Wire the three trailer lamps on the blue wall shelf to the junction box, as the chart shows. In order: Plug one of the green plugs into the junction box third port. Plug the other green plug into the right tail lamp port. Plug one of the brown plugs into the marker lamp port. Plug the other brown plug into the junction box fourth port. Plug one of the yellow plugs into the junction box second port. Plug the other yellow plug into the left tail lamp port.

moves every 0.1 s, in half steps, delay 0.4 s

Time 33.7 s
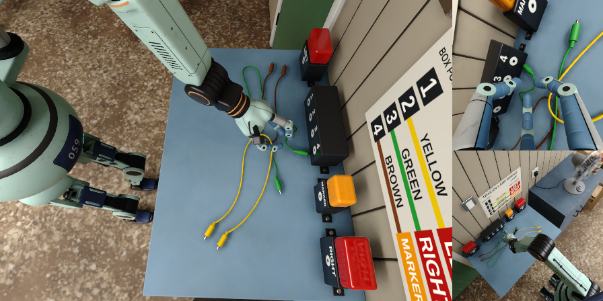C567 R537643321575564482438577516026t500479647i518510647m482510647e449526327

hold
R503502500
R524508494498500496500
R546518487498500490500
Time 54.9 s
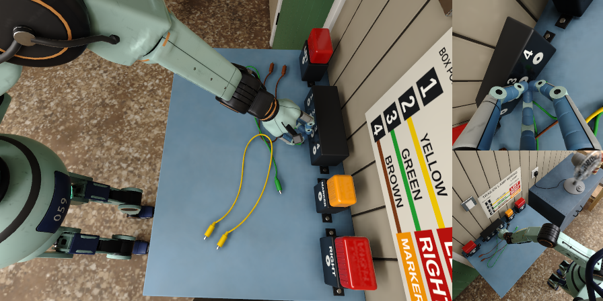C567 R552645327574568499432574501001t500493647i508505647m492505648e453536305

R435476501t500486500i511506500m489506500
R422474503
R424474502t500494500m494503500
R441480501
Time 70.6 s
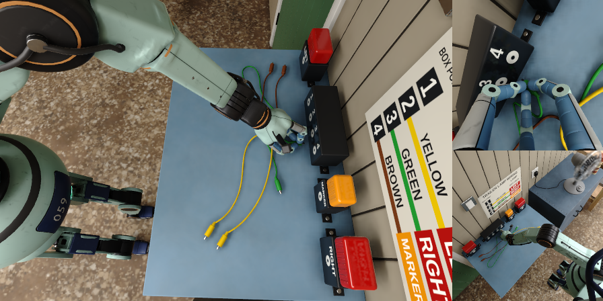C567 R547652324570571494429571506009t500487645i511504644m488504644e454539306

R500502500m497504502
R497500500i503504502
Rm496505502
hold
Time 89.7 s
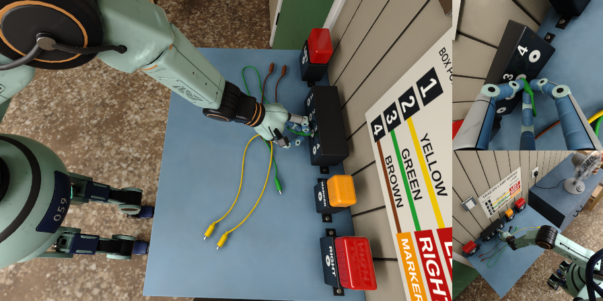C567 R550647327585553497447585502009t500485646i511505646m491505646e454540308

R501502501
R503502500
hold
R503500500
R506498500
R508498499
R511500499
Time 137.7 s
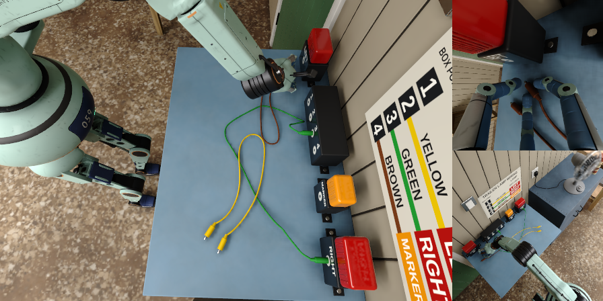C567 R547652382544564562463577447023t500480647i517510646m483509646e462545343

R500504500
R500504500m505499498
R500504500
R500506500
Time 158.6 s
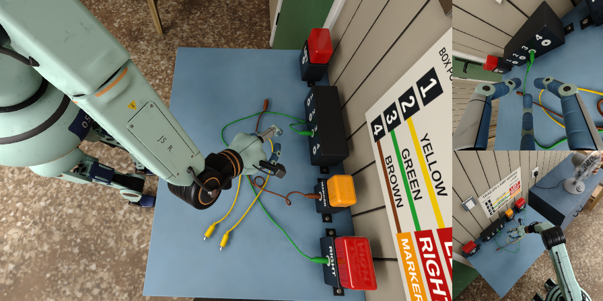C567 R529634318564547561464588470026t500479646i518511646m482511646e447532307

R496522553481464507500
R500524543488474505500
R502526534493482505500
R501518520496490502500
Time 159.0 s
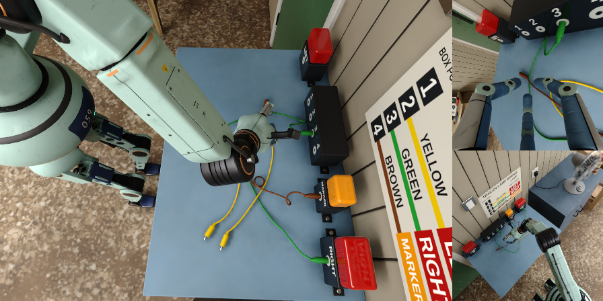C567 R526637333535562570473579445026t500479646i518511646m482511646e451533314

hold
hold
hold
R512510526
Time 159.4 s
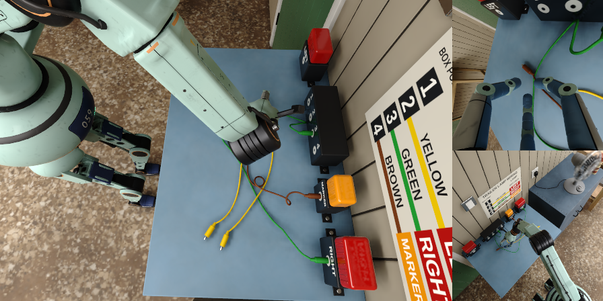C567 R525642343517570569483571432026t500479646i518511646m482511646e455537320

R524522551500498500500
R525526554
R518526543500498500500
R510524528500498500500
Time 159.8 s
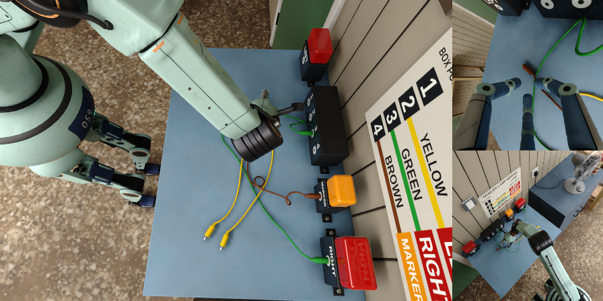C567 R524643343517571569484571431026t500479646i518511646m482511646e455537320

R507522514
R503518505
R500512503t500503500i498498500m503498500
R499508501t500503499i497498499m504499499
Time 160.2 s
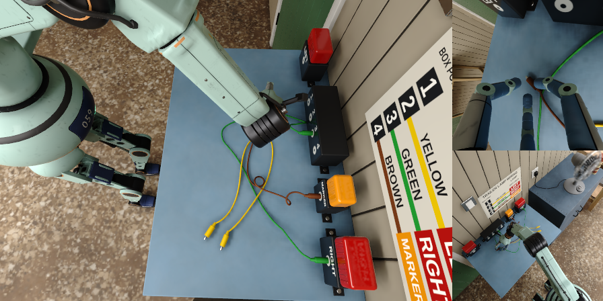C567 R529648354515571569485571431026t500479646i518511646m482511646e459542325

Rt500506497i493497497m507497497
R500506500t500508497i491496496m509497496
R500506500t500504499i495498499m505499499
R500506500t500503499i494498498m505498498
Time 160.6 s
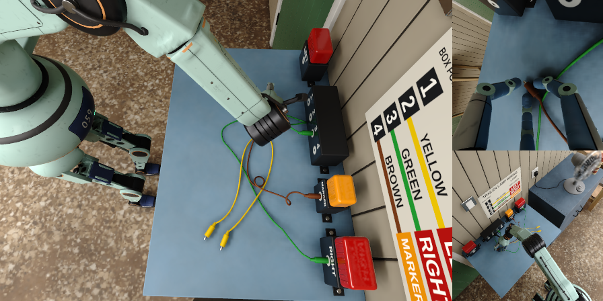C567 R530652356515571569485571431023t500480646i517509646m483509646e460545326

Rt500500501i496500499m503500499
R500506503t500503500i493499498m506499498
R500506503t500503499m507499498
R500508503t500504498i492499497m508499497
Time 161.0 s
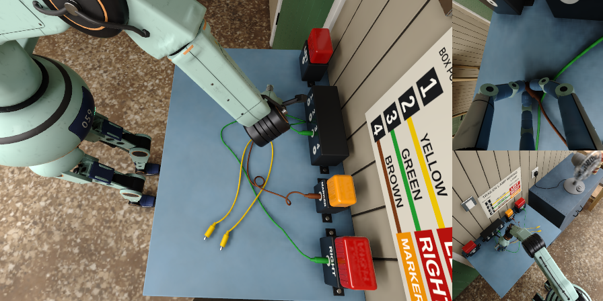C567 R530653356515571569485571431010t500487644i513505644m488505644e461546326

Ri492499497
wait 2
R500498503501502501500
R500488500501508501500
R502476494500516500500t500503499
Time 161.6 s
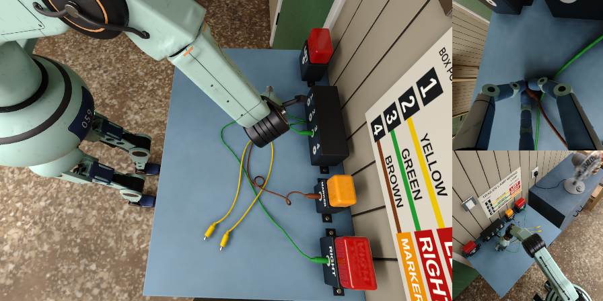C567 R530653355515571569485571431008t500488644i512503644m488503643e461546326

R505472488500524500500m508499497
R506474484500530500500
R507480480500534500500
R507486477500536500500
R506488476500536500500
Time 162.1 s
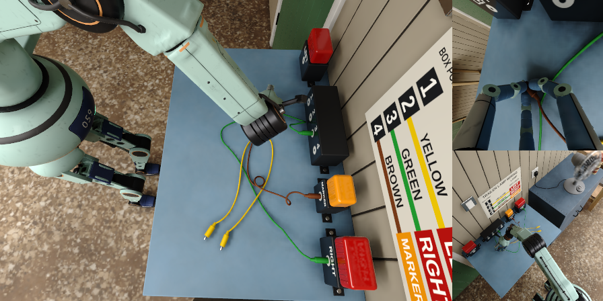C567 R530651355519571568481571432007t500490643i512504644m488504644e459543326

R505488473500536500500
R505490470499536499500
R505492467499536499500
R506492463500534500500
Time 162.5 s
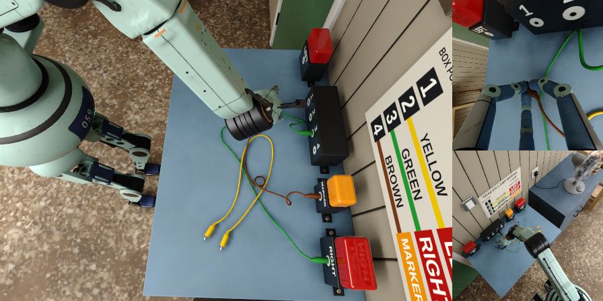C567 R532646351535571562464571439007t500491643i512504644m488504644e456535326

R507492453500534500500
R506494442500536500500
R504496429500534500500
R505498416500532500500
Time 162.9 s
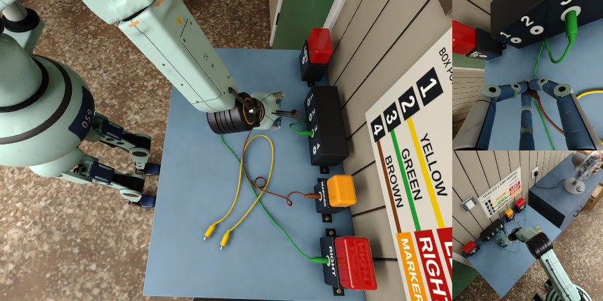C567 R534644344551571549450571451007t500491643i512504644m488504644e452529326

R501500408499528501500
R498504405499522501500
R501512405499516499500
R508524419499512499500
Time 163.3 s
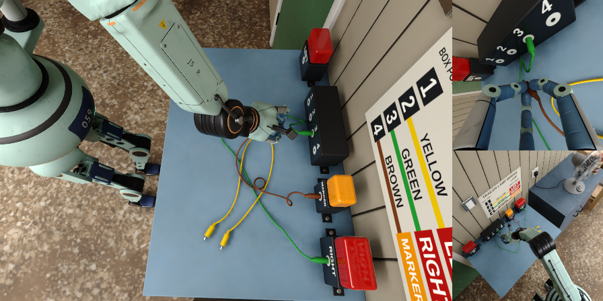C567 R536643331562570535438571466007t500491643i512504644m488504644e450526324

R522532450500508500500
R533534484
R533528505
R525520511
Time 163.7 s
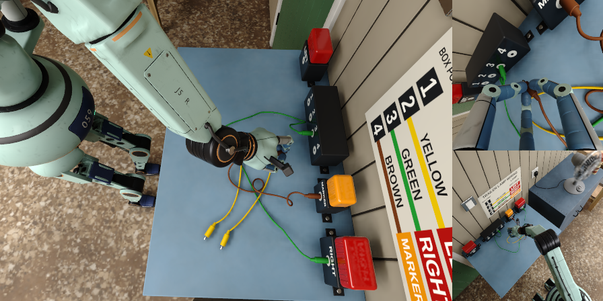C567 R536644310566571524433571476007t500491643i512504644m488504644e449528316

R512510508
hold
hold
R511502502
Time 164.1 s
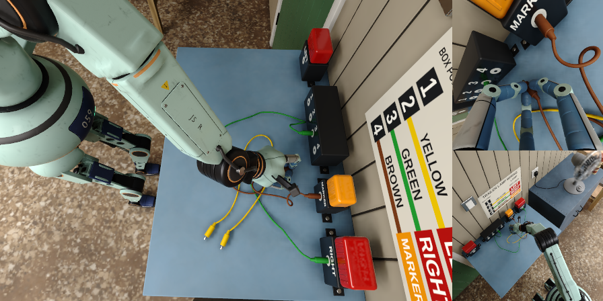C567 R542651304567571522432570479007t500491643i512504644m488504644e452536313

R520504504
R517506505
R509504502i494498498m506499498
Rt500501500i498499499m502500499
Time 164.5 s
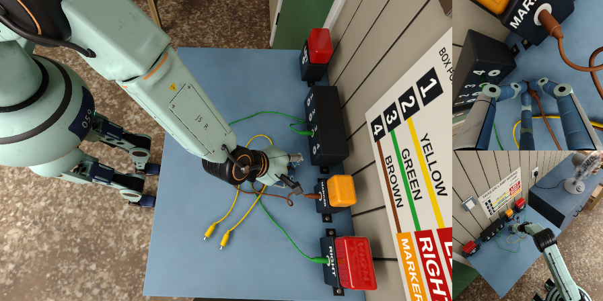C567 R543652305567571522432571479007t500491643i512504644m488504644e453538314

R501498501t500499500i501501500m499501500
R501496501t500496500i503502500m497502500
R500494500
R500490500t500497500m498501500
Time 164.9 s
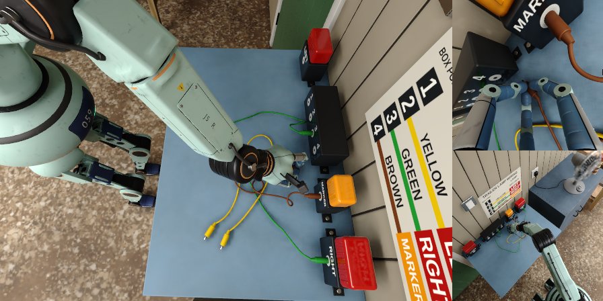C567 R547653306567571522432571479007t500491643i512504645m488504644e455540314

R497486500500500497500t500495502i502502501m498502501
R481486497503500487500t500494502i502503501m498503501
R467486492510500474500t500495502i502503501m498504501
R461488487511500467500t500497501i502503501m498503501
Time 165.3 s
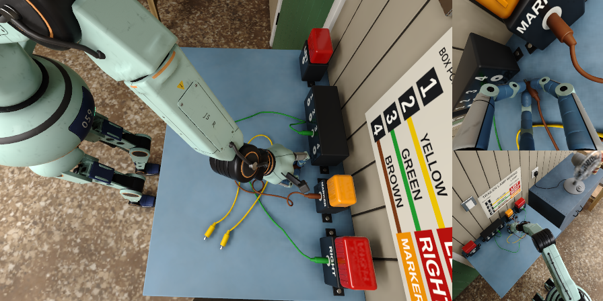C567 R547652306567571522433571479013t500487643i515506645m486505645e454540314

R465494488509500468500t500498501
R478498491507500480500m499501501
hold
hold
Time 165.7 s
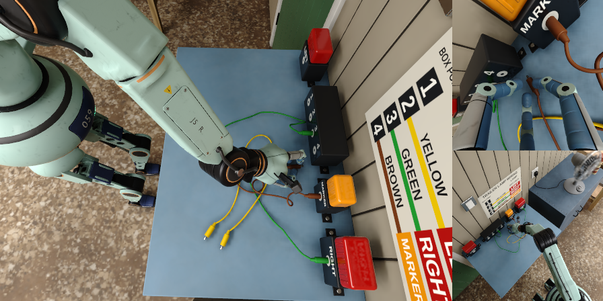C567 R543649305574563524440577481021t500482645i517508646m484508645e453537312

hold
R509506508499514504500t500501500i497499499m503498499
R518512513496528510500t500505498i493496497m507496497
R516516515498528511500t500501499i498499499m502499499
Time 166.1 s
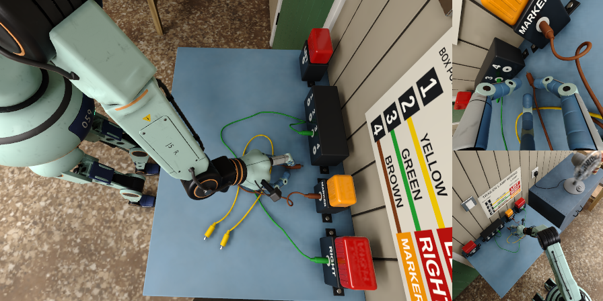C567 R539647303583550526452587485025t500480646i518510646m482510646e451539308

R512516511499522510500t500499501i502501501m498501501
R509514505498514506500
R504510504497506503500
R501506501
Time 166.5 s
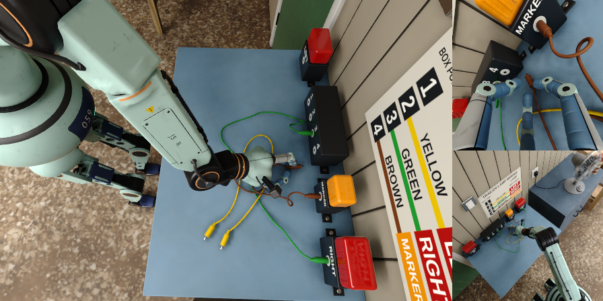C567 R541649304583553517448585489020t500481646i515509645m485509646e453538312

R500504500500502500500m499502501
Ri501502501
Rm499503501
Rt500501500i500502501m500502501
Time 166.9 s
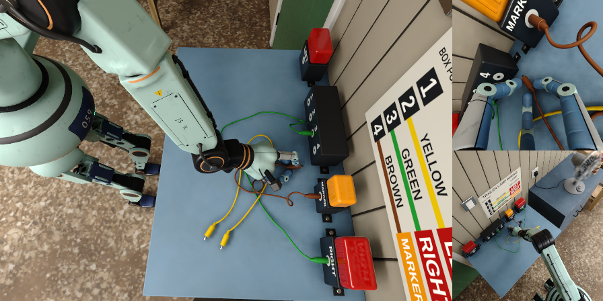C567 R542652306582557508443582494022t500480647i517509646m484508646e455538317

R501504499t500504499i496499499m504499499
Rt500507497i493497497m507497497
R503506500t500508497i490496496m510496496
Rt500504498i495498498m505498498
R500504500t500503499i495498498m505498498
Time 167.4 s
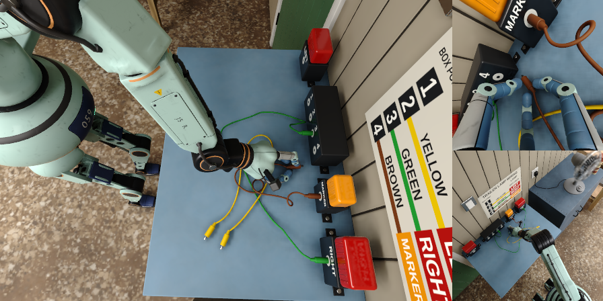C567 R542652306582557507443582495021t500481647i516508646m484508646e455538317

Rt500500501i498500499m502500499
R500504500t500501500i496499498m504499498
R500504500i497500499m503500499
R500506500t500503499i495499498m506499498
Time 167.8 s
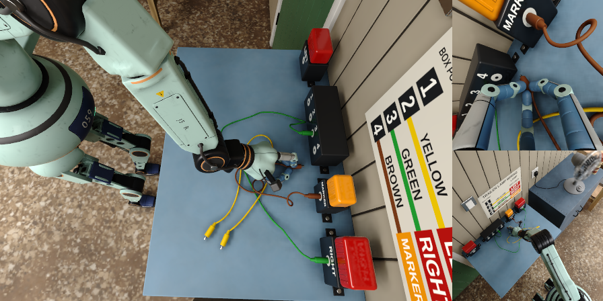C567 R543653305582557507443582495006t500489644i510505644m490504644e455539317

Rt500503499i494498498
hold
Rt500500501i498501500m503502500
Ri497501500
Rt500501500m503501500
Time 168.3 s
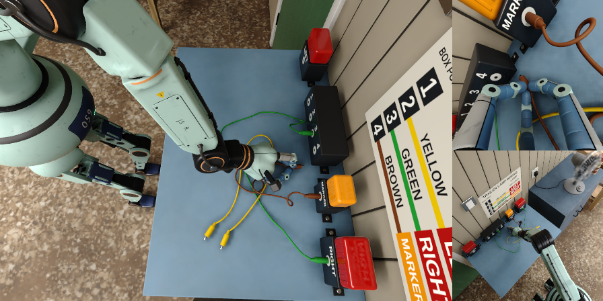C567 R543653305582557507443582495004t500490644i510503643m490503643e455539317

Rm504501499
R500502500501500496500t500502499i496500499
R500500500502500489500
R500496500502500486500
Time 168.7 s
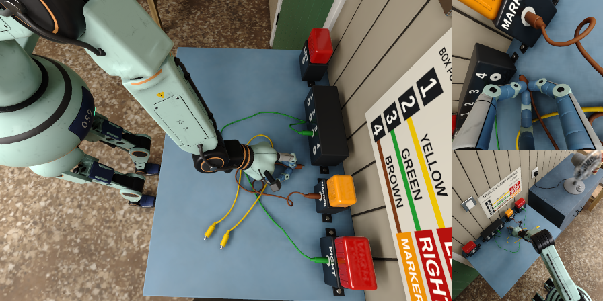C567 R543653305582557507443582495004t500490645i510503644m490502644e455539316

R499492501501500487500t500502499i494499498m506500498
R500486506502502491500t500503499i493498497m507498497
R502480510505504497500t500504498i492497496m508497496
R504480514508504499500
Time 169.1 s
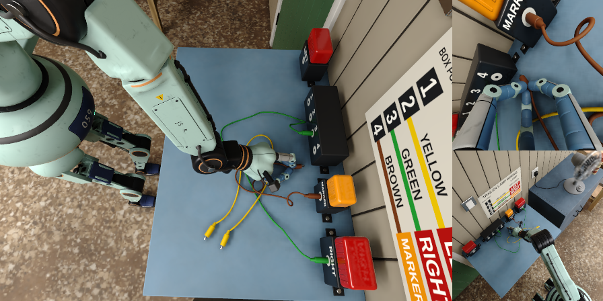C567 R543653305584554508446584495004t500490644i510503644m491503644e455540316

R504482517508506499500i492497496m509497496
R504484520508508499500t500503499
R504484522511508499500
R503488521510506501500
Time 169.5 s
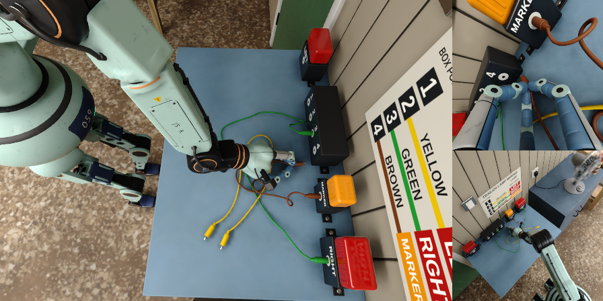C567 R543650307587549507451587498002t500492644i510504645m491503644e455540316

R503490518510506501500t500503499i491497496
R502490515508506499500
R502494513506504500500
Rt500504498m509497495
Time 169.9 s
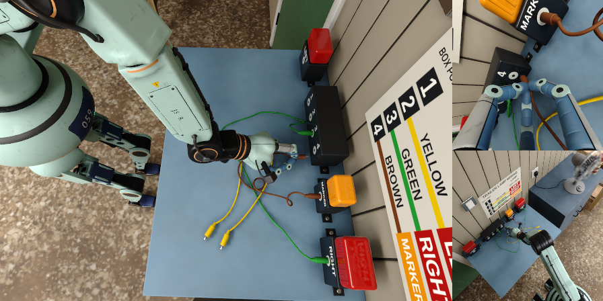C567 R544646311588548506452587507002t500493644i510503645m491503645e455537320

R501500501501502501500
R500500500i491497495
hold
R500500500
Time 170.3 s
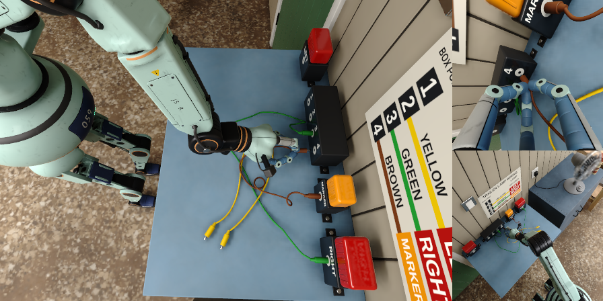C567 R544644314588548506452587514002t500493644i510503645m491503645e455535322

R506498500500498503500
R511498499501496508500
R513498498501494511500
R513496498499496510500
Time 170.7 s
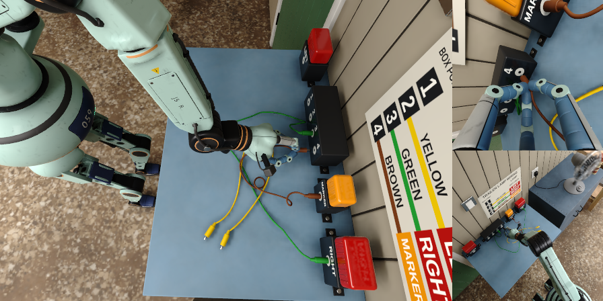C567 R544644314588548505452586515001t500493644i509504645m491503645e455535323

R507498498499498507500
hold
hold
R503500500
